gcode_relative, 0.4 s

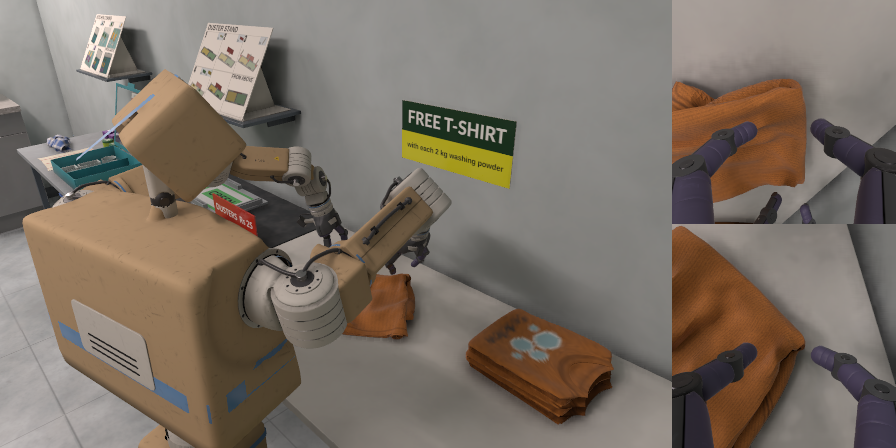R 606 -123 880, 29 35 -89, 84 -53 6, 46, tips 0 -31 146, 0 31 146. L 562 40 883, 19 -23 -95, 96 24 13, 45, tips 0 31 146, 0 -31 147. Base. Camera -428 -670 1579, 72 53 -44, 57 -82 -5

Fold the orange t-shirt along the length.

T1 G91 G1 X-1.8 Y-1.5 Z22.4 A1.5 B2.4 C-6.0 S45.1
T2 G91 G1 X-2.4 Y-0.2 Z20.5 A0.8 B-0.8 C-4.3 S44.7
